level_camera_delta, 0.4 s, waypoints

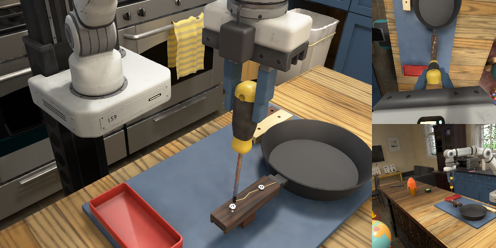R 76 251 394, 0 100 -1, 76 0 -65, 31. Camera 508, 0 58 81, 100 0 0

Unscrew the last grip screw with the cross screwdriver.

R510499507500605499491
